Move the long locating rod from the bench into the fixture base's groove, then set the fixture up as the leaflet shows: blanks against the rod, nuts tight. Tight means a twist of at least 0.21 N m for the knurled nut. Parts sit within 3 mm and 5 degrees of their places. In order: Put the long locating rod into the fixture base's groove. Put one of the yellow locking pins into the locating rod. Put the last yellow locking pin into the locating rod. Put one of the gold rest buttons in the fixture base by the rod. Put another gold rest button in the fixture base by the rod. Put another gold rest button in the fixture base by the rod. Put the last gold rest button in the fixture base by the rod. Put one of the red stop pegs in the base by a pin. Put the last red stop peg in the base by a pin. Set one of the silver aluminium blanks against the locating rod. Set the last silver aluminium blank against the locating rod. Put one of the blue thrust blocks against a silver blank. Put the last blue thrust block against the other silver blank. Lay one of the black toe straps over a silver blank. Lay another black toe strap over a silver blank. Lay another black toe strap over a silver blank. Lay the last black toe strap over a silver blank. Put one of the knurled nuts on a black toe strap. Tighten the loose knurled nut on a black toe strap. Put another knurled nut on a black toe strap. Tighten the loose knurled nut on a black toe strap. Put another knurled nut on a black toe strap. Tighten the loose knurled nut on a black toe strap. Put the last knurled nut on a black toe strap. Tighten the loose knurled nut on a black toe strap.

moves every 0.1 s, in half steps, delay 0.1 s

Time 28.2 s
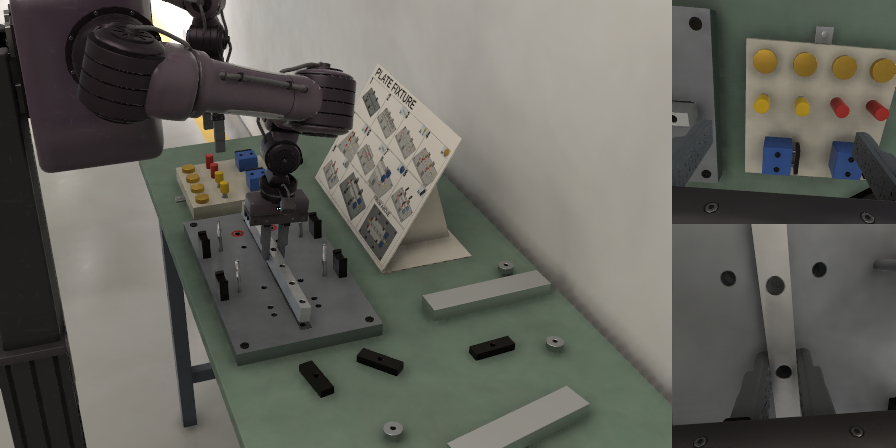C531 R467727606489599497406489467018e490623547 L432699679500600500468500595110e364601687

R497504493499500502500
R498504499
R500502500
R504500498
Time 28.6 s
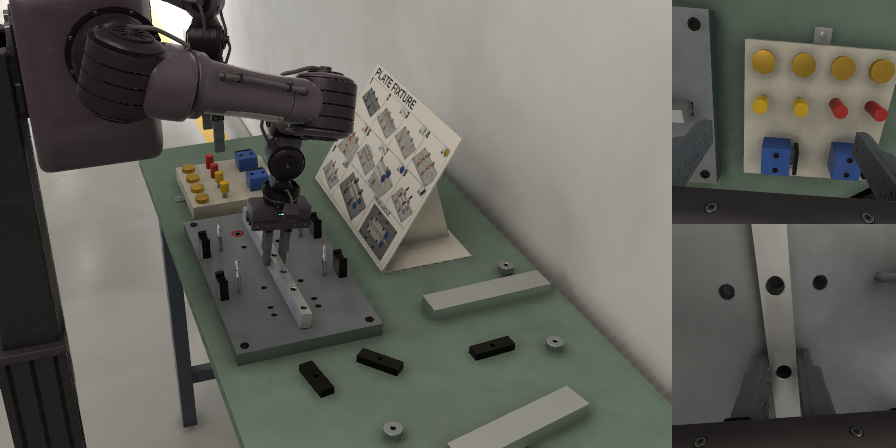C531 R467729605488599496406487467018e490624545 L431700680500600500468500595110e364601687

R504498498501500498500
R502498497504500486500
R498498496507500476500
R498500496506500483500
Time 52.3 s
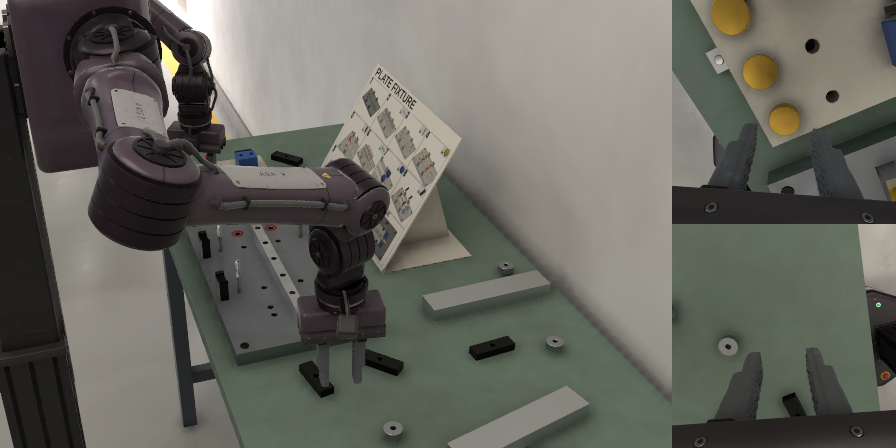C531 R497699485500600500401500484033e449601438 L424720670500600500598500481042e371602689

hold
hold
L498500499
L501500498
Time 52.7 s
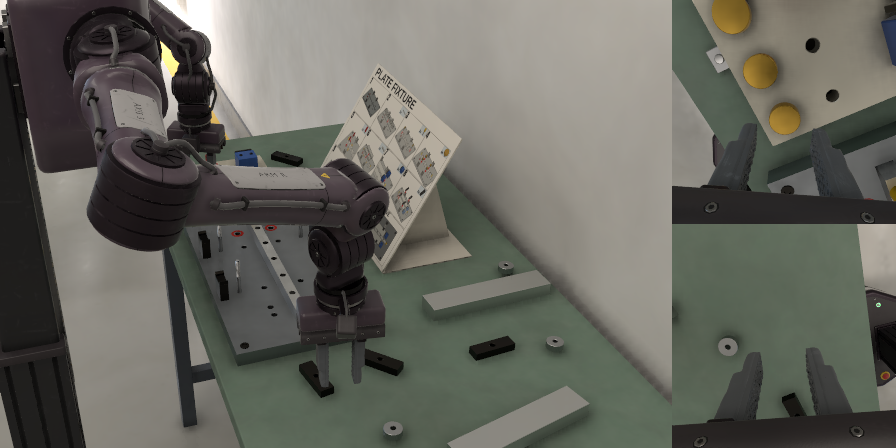C531 R497699485500600500401500484033e448601438 L424720670500600500598500482042e371602689

hold
hold
hold
L497510501
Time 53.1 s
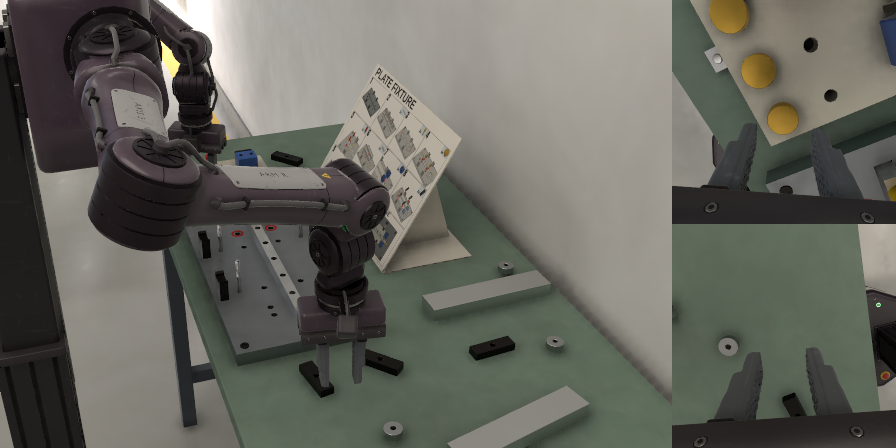C531 R497699485500600500401500484033e448601438 L424720670500600500598500482042e371602689

L497520501
L498532499
L497538501
L497534501
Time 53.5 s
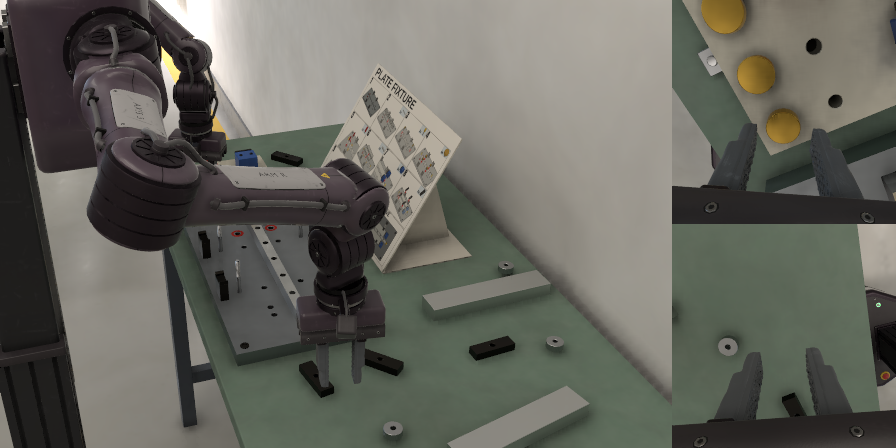C531 R497699485500600500401500484033e448601438 L424726670500600500598500481042e374603690

L498524499
L498510499
hold
hold
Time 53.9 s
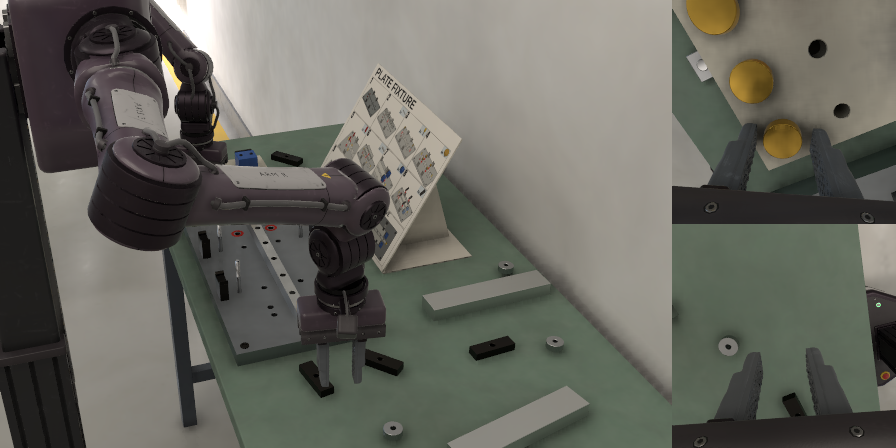C531 R497699485500600500401500484033e448601438 L424730670500600500598500482042e378605691

L498500499500500500460
L498500499500500500460
L497500501500500500460
hold
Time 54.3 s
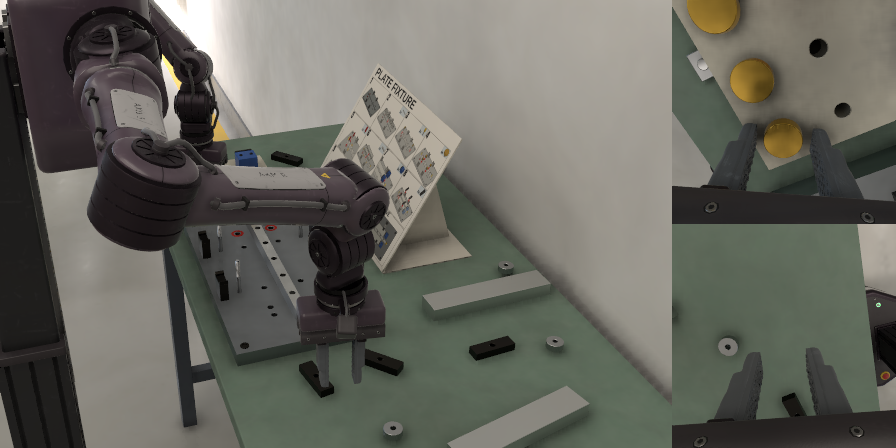C531 R497699485500600500401500484033e448601438 L424730670500600500598500482042e378605691

hold
L498498499500500500469
hold
hold
hold
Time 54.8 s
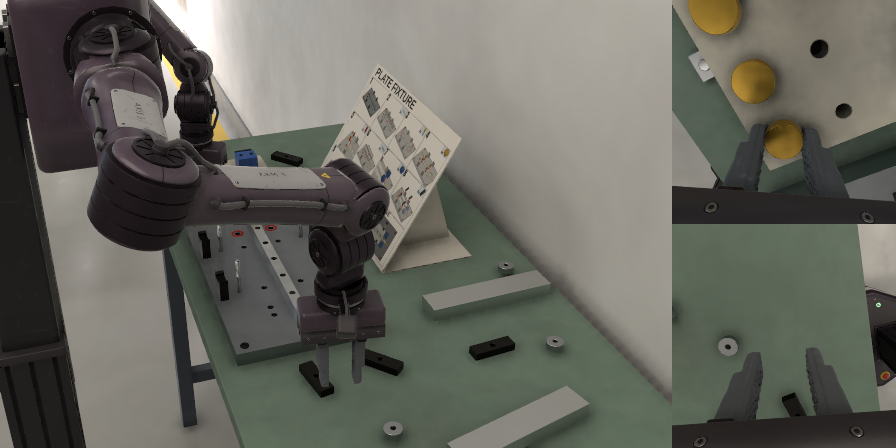C531 R497699485500600500401500484033e448601438 L424730670500600500598500482028e378605691

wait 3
L498484499
L498464499
L502438492
L507420481500502500500
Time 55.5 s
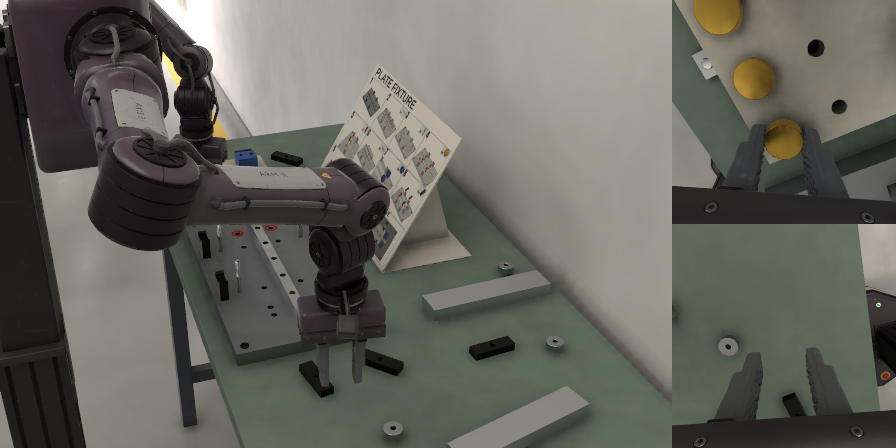C531 R497699485500600500401500484033e448601438 L424725670500600500598500482028e373603690

L519432453500514500500
L531456425500524500500
L540480410502528501500
L543492405502528501500
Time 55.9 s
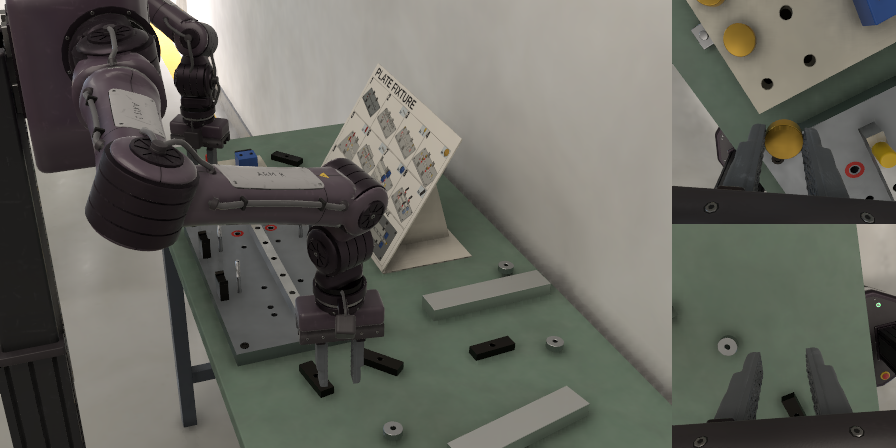C531 R497699485500600500401500484033e449601438 L430712657500600500595500470028e379604691

L541498404499528502500
L539498404497526501500e620524497
L539496404498526499500e630522482
L539496404501526498500
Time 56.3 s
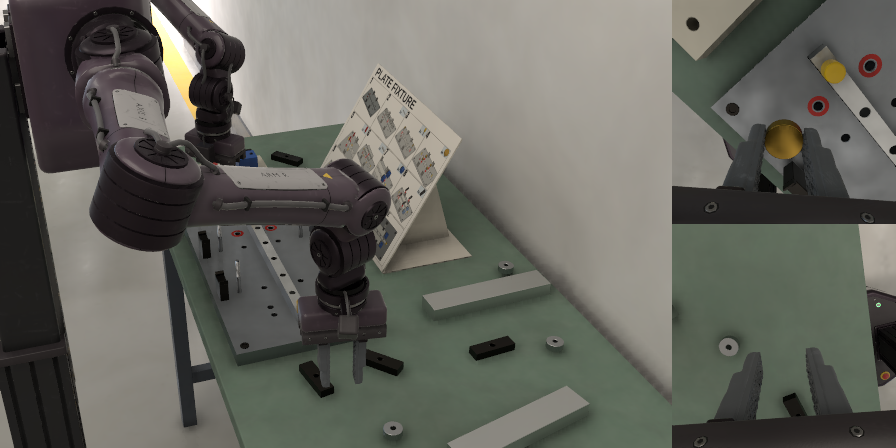C531 R497700485500600500401500484033e448602438 L439712637499600500587501451028e406609690

L540498403500526500500
L541498404500528500500
L541496404498528499500
L540496403498526499500e603514429
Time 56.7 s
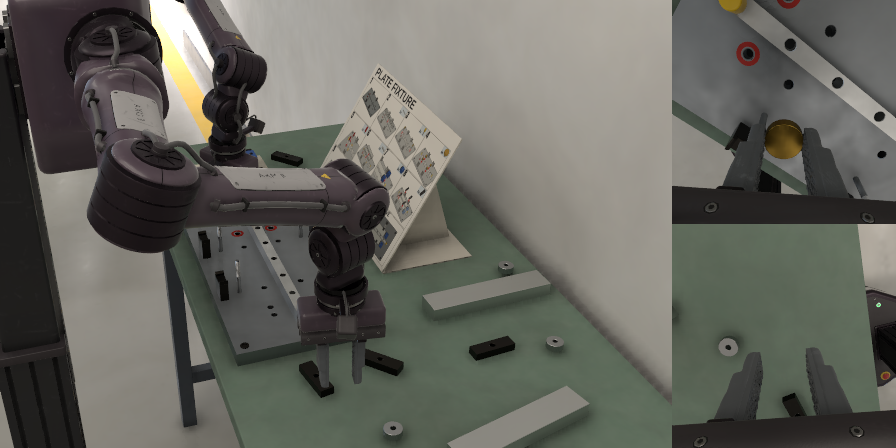C531 R497700485500600500401500484033e448602438 L449712615500600501575501434028e432616679

L539498404498526499500e601500416
L538502409500528500500e594490409
L534524420500524500500e569508416
L526546437498518499500
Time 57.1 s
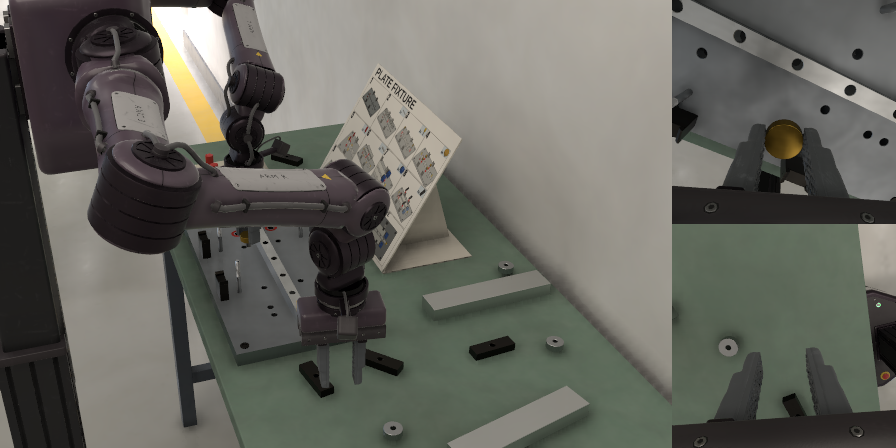C531 R497700485500600500401500484033e448602438 L458712594500600500560501420028e452616660

L512548465498510499500
L503536490
L499518502
L496504502
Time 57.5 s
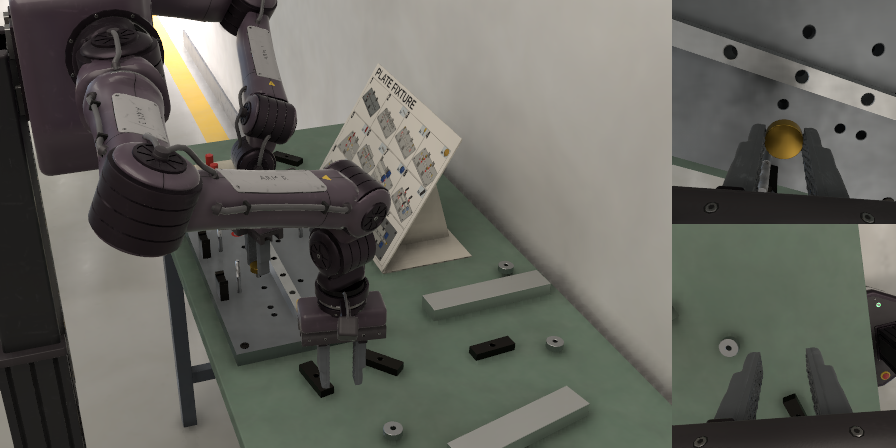C531 R497700485500600500401500484033e448602438 L461721587500600500555500416028e454621654

hold
hold
L502506504
L507514509
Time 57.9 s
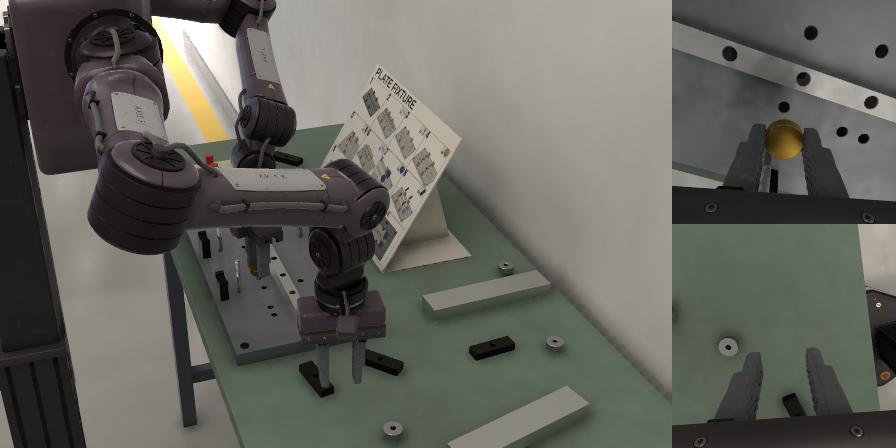C531 R497700485500600500401500484033e448602438 L461722588500600500555500416028e454622654

L505516510
L504514509
L503512507
L501508503
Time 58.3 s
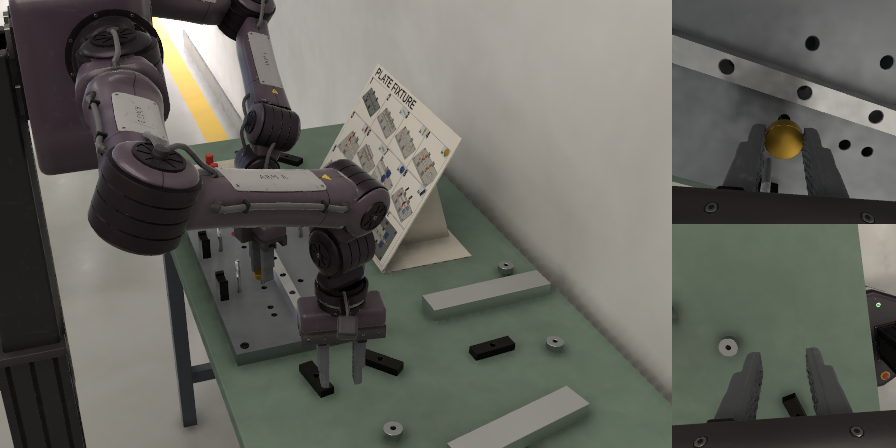C531 R497700485500600500401500484033e448602438 L463726589500600500555500416028e453623655

L498510499
L497514501
L497520501
L497524501
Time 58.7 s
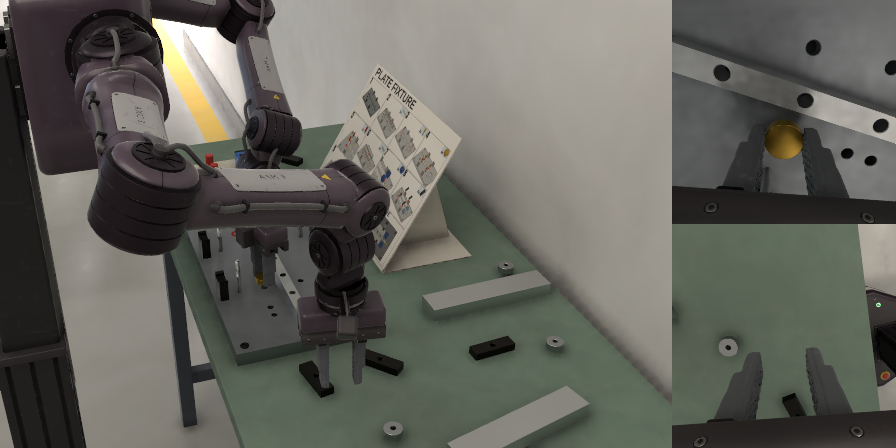C531 R497700485500600500401500484033e448602438 L463728589500600500555500416028e453624654

L497516501
hold
L497500501
hold
L497500501500500500511
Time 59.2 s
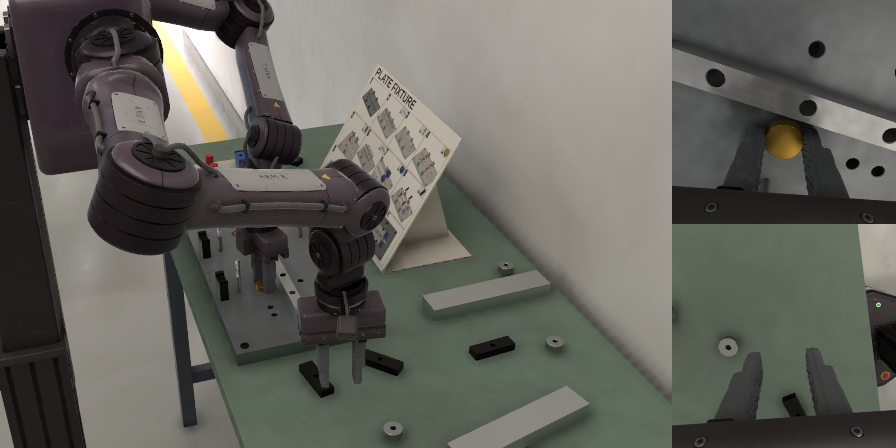C531 R497700485500600500401500484033e448602438 L463732589500600500555500416028e452626653

hold
hold
hold
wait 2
L497496501
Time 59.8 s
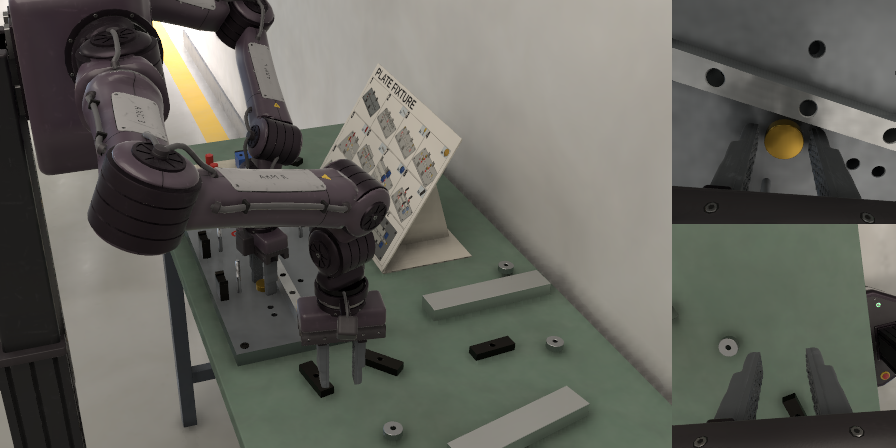C531 R497700485500600500401500484033e448602438 L463732589500600500555500416039e452626653

L497482501
L498462503
L492434514
L485414528500498500503e495446536
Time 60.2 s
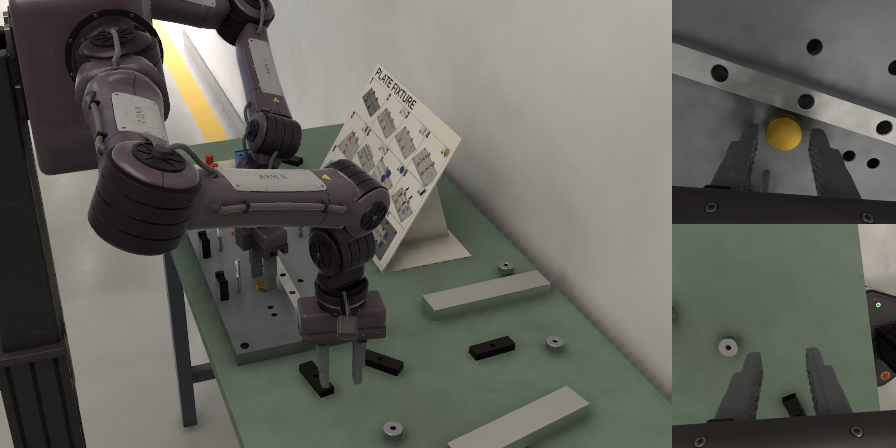C531 R497700485500600500401500484033e448602438 L463728589500600500555500416039e453624654

L473426556500492500500
L462450580500484500500
L452478595500482500500
L451496601500482500500
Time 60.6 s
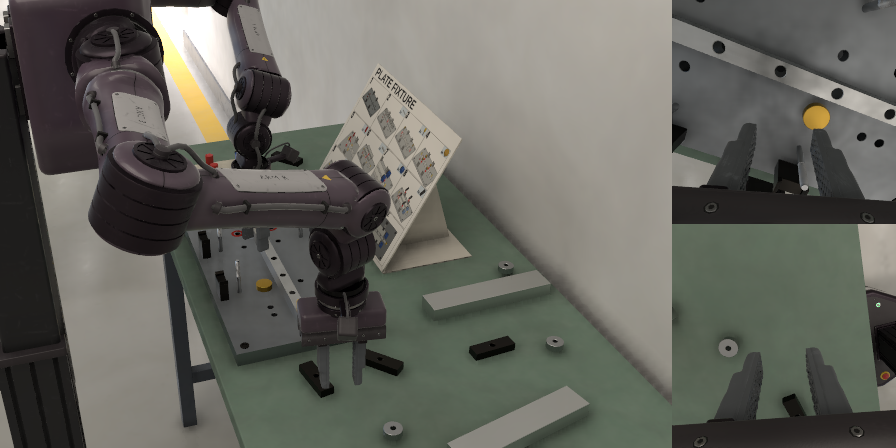C531 R497700485500600500401500484033e448602438 L456712603500600500561500421042e442613672

L450506603500484500500
L451508601500484500500e392476568
L451508601502484501500
L451506601502482501500
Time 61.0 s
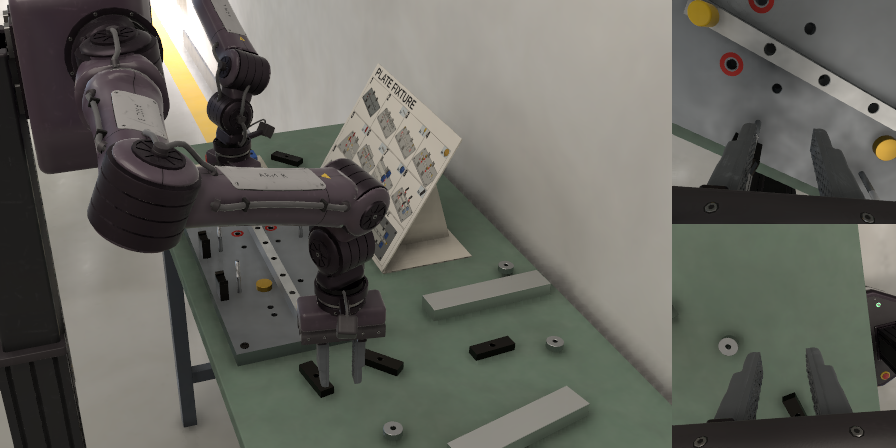C531 R497699485500600500401500484033e448602438 L446713625500600500571500430042e418608687

L449508600500482500500
L452508600500484500500
L451506601500484500500
L452506604500482500500
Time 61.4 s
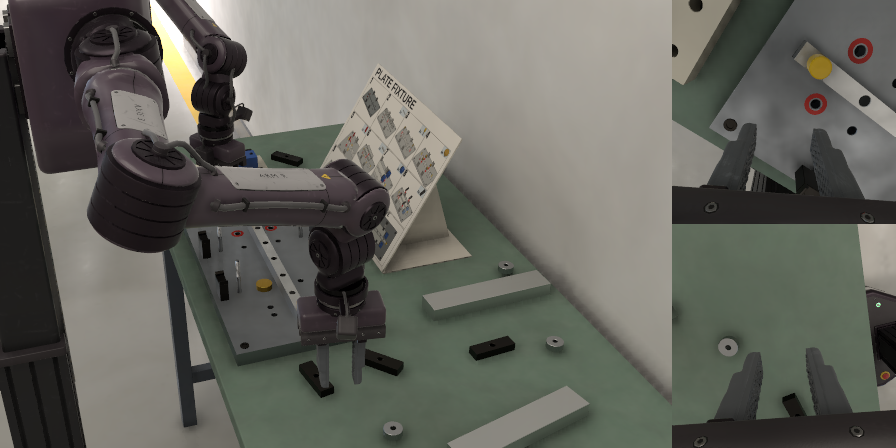C531 R497699485500600500401500484033e448602438 L436715647500600500579500439042e388604692

L451508601500482500500
L452508600500484500500
L453506598500484500500
L456508590502484501500
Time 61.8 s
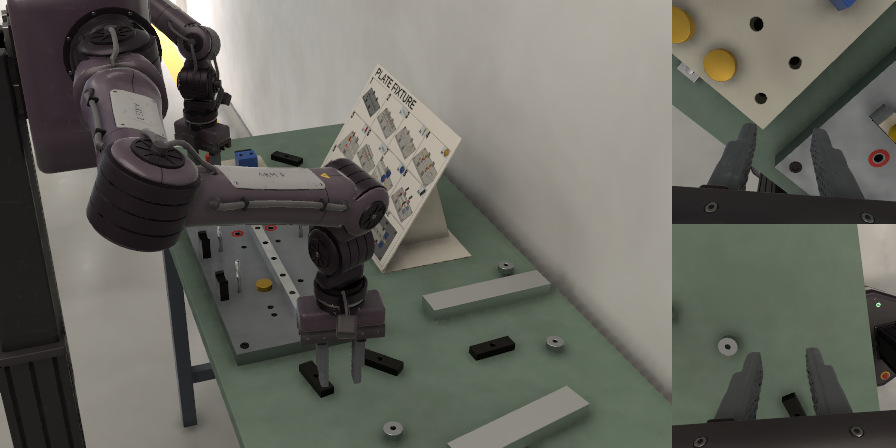C531 R497699485500600500401500484033e448602438 L426717670500600500587500450042e368601688

L467516562502488501500
L484520535
L495514513
hold
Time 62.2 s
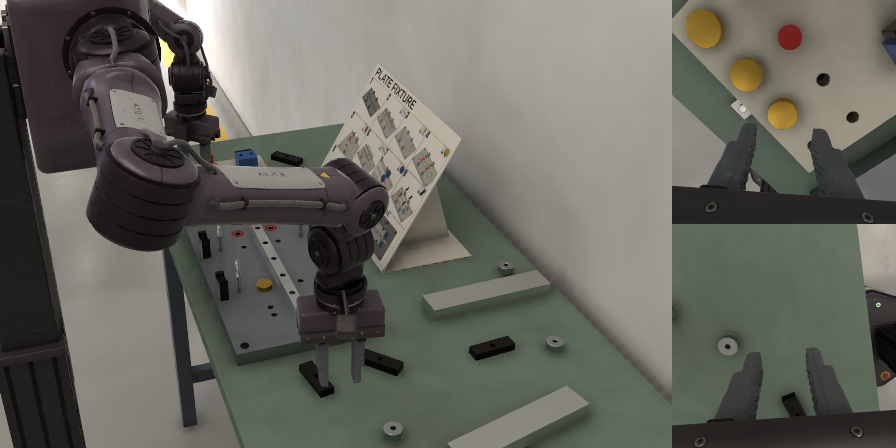C531 R497699485500600500401500484033e448601438 L420720682499600500590500456042e365601687

hold
hold
hold
hold
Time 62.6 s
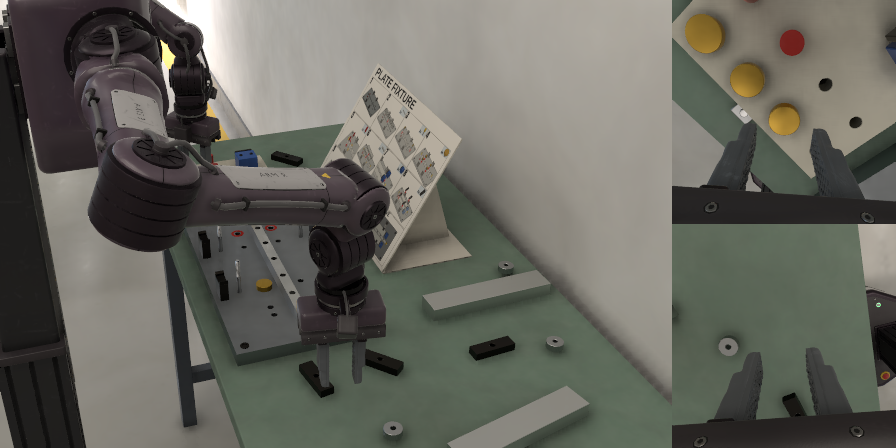C531 R497699485500600500401500484033e448602438 L420720682499600500590501456042e365601687

L498510499
L498520499
L498530499501498498500
L498538499
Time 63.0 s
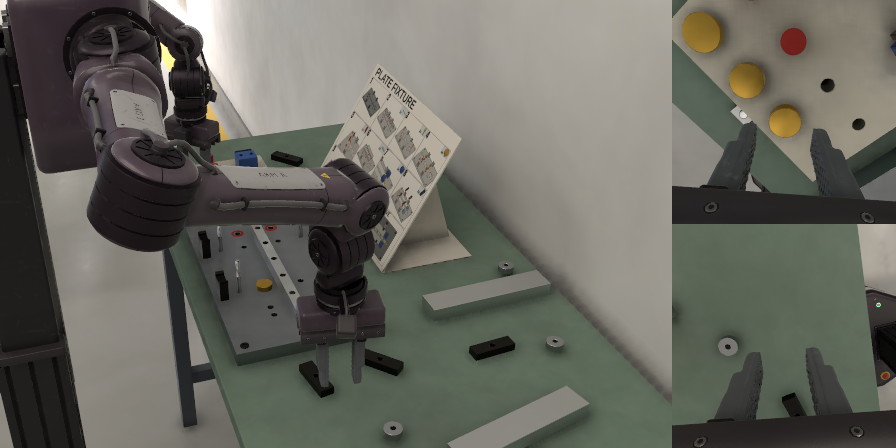C531 R497699485500600500401500484033e448602438 L420723681499600500590501456042e367601688

L497534498
L498524499
L498512499
hold
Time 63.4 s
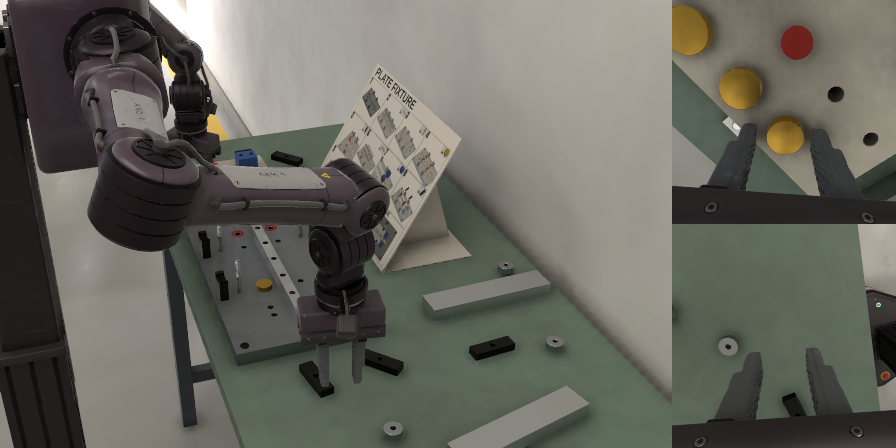C531 R497699485500600500401500484033e448602438 L420730681500600501590500457042e372603689

hold
L498498499498500499460
L498498499498500499460
L500498500500500500460
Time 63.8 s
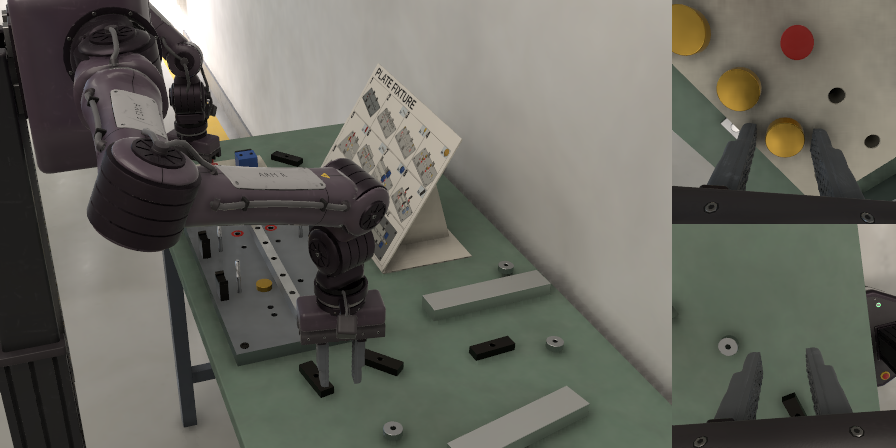C531 R497699485500600500401500484033e448602438 L420730681500600500590500457042e372603689

hold
L498500499500500500467
hold
hold
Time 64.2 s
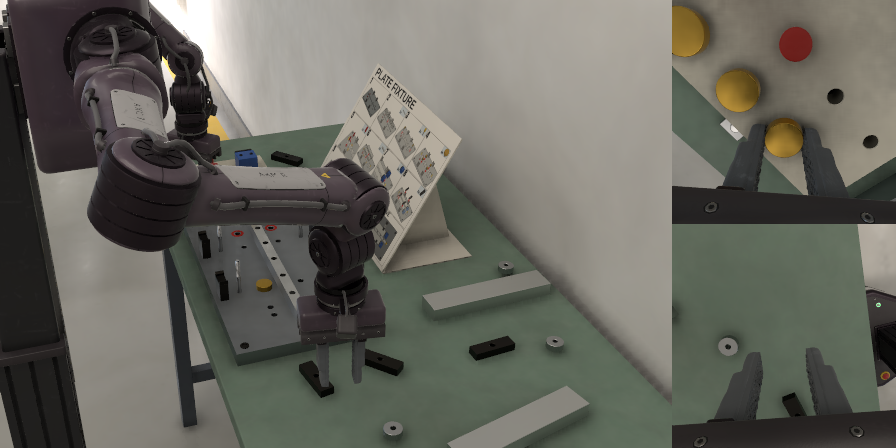C531 R497699485500600500401500484033e448601438 L420730681500600500590500457028e372603689

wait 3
L498486499
L498468499
L500440500
L501422494500502500500
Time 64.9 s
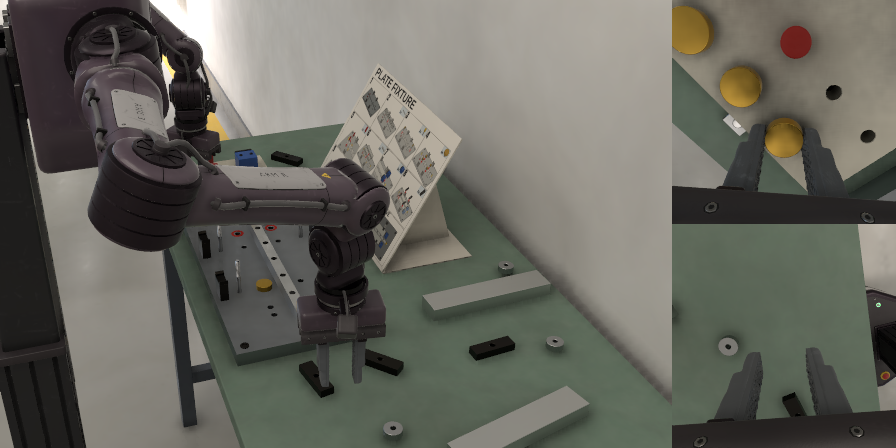C531 R497699485500600500401500484033e448602438 L420726681500600500590500457028e367601688

L512434468500508500500
L527460439502516501500
L538486420502522501500
L543504412499524502500
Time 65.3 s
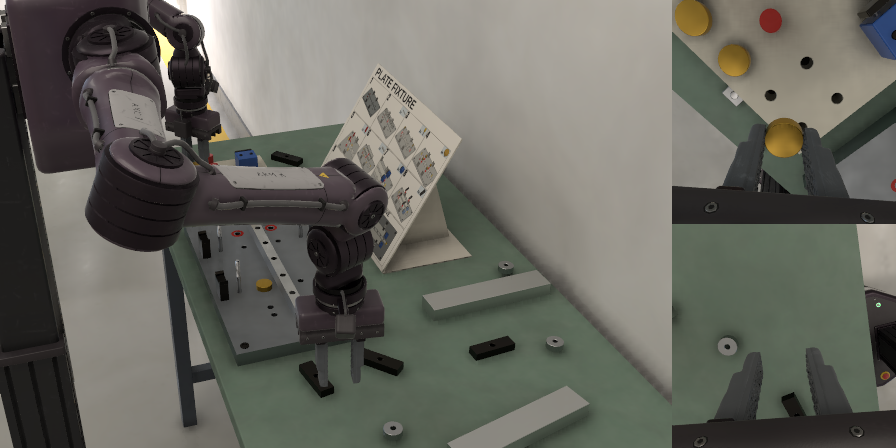C531 R497699485500600500401500484033e448602438 L423714674501600500587500451028e364600687

L543510409498524499500
L542508411498524499500
L540508410500524500500
L541508408500524500500
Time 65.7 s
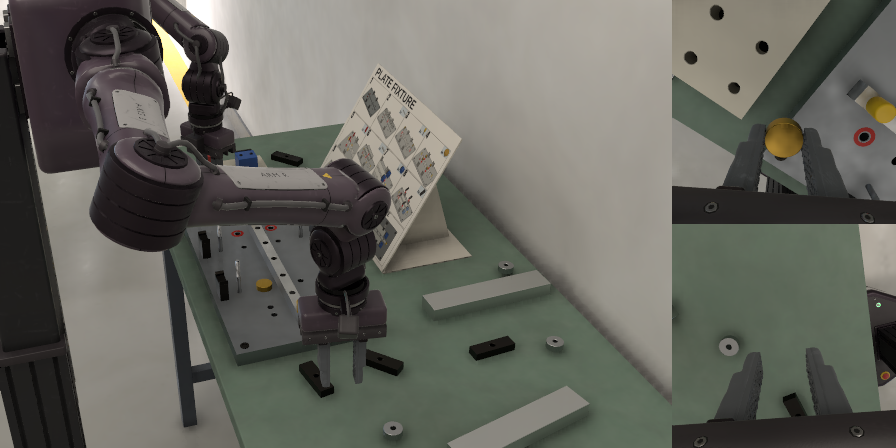C531 R497700485500600500401500484033e448602438 L433716655500600500577500436028e382605691

L540508410500524500500e615528494
L542508411500524500500e618530482
L540510414500522500500e611530473
L536512421498520499500e598528465
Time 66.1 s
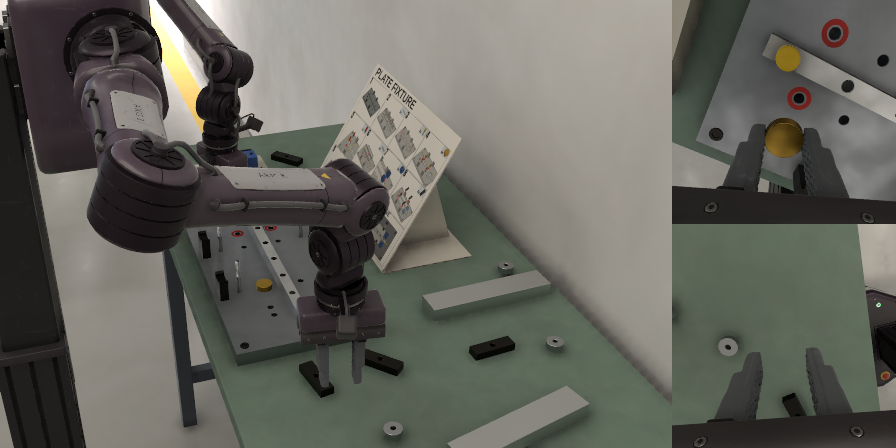C531 R497699485500600500401500484033e448602438 L443718633500600500562500422028e413613688

L522516448498514499500
L508518475500506500500
L500514493
hold
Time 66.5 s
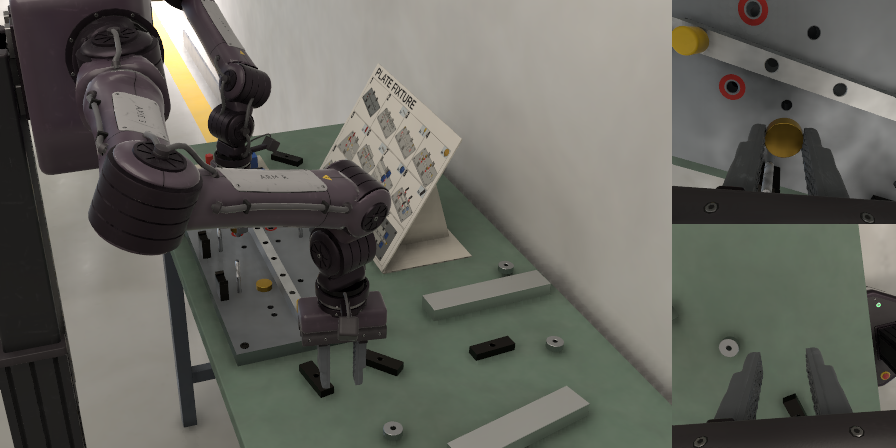C531 R497700484500600500401500484033e448602438 L448722623499600500555500417028e422617683

hold
hold
hold
hold
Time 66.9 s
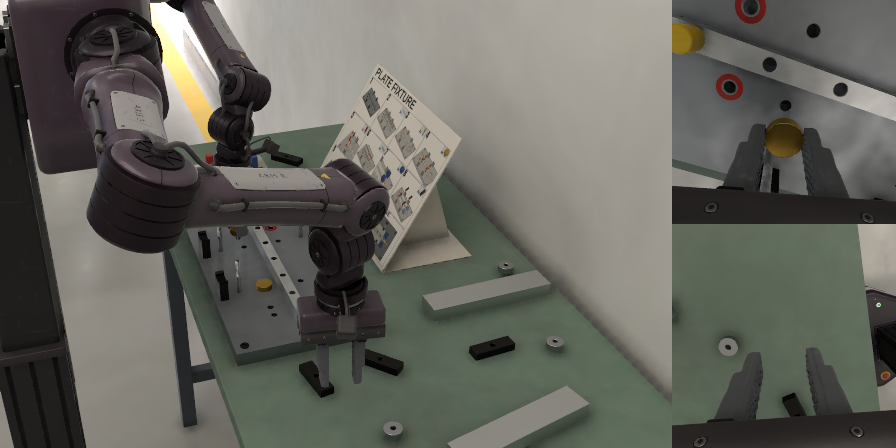C531 R497699485500600500401500484033e448602438 L448722623500600500555500417028e422617684

hold
L498498503
hold
hold
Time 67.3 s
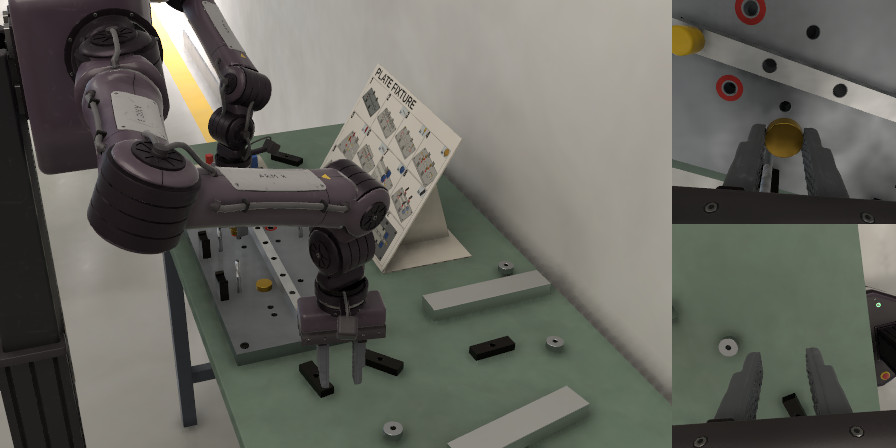C531 R497700485500600500401500484033e448602438 L448722623500600500555500417028e422617684

hold
L501506503
L506514506501502498500
L508516507
L508514507
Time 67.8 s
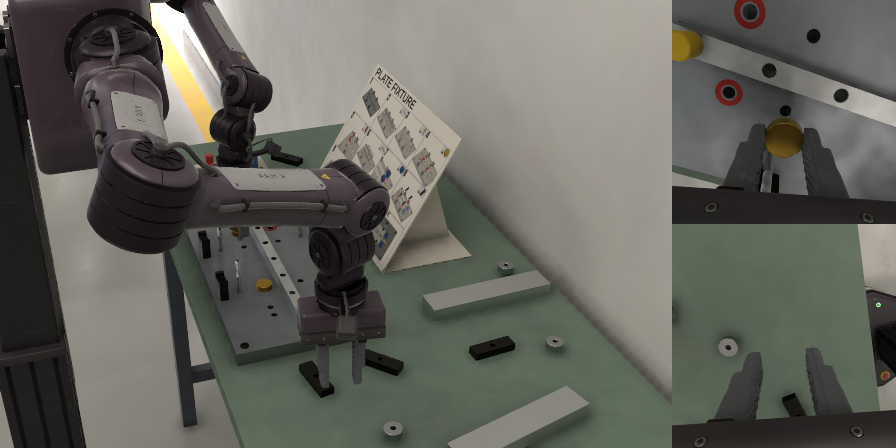C531 R497700485500600500401500484033e448602438 L449724624500600500555500416028e422618683

L504512505498500499500
L499510502
L496510502
L497512501
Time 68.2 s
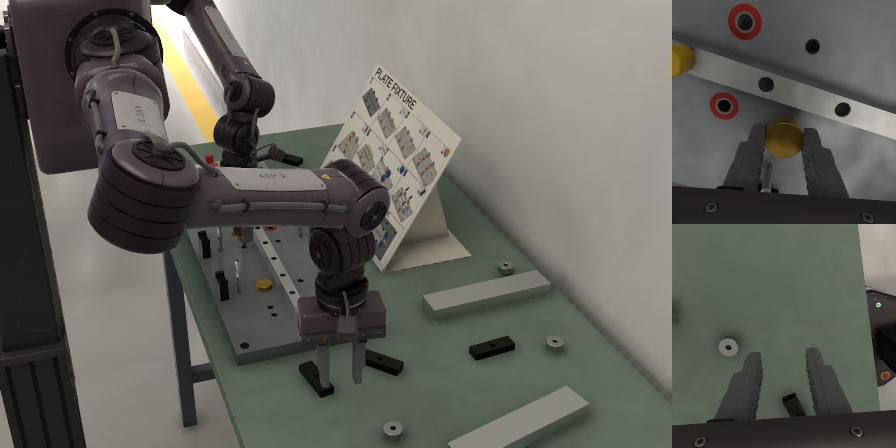C531 R497700485500600500401500484033e448602438 L450727625500600500554500416028e422619683

L497520501
L499526502
L499516502
L497504501
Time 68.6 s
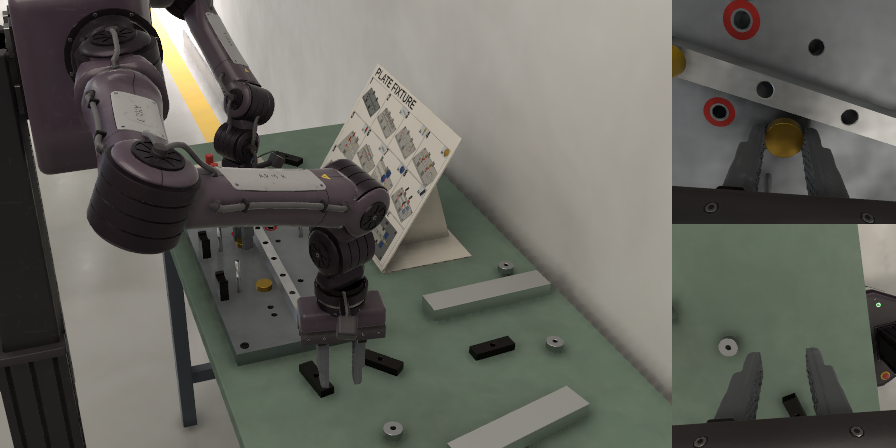C531 R497700485500600500401500484033e448602438 L450732625500600500554500416028e423621682

hold
hold
L497500501500500500511
hold
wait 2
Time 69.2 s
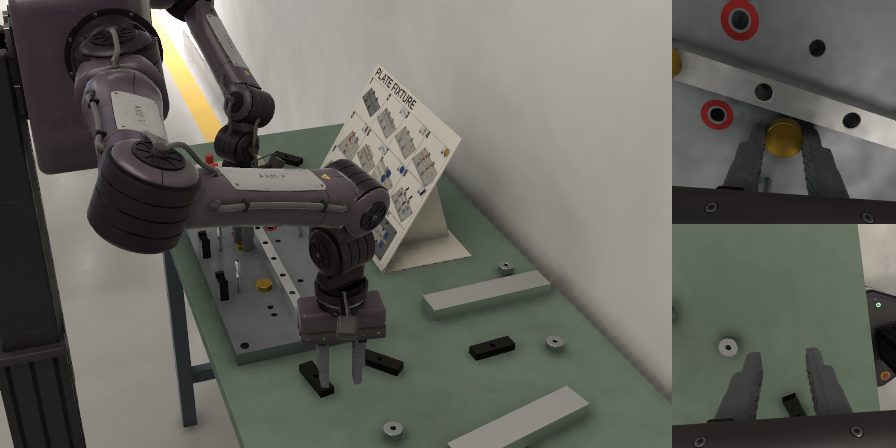C531 R497700485500600500401500484033e448602438 L450732625500600500554500416032e423621682

hold
hold
L496492502500500500503
L495480504
L487474522500496500500
